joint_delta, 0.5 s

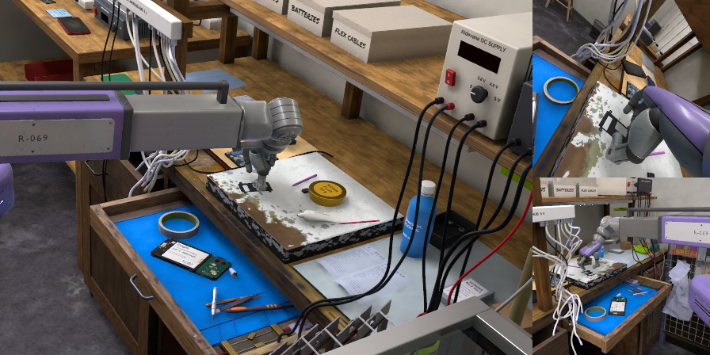R joints -36 86 182 39 -80 -91, 524 491 150, 4 6 -100, -51 86 3, 20, tips 17 21 105, 17 75 106, 7 36 87, -9 31 78, -18 32 69. Torso joints 556. Camera 773 -900 934, -14 87 -48, 97 21 10

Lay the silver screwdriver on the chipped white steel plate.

R507506498497473475489t501509499i501494500m499500500r500500499l500500501
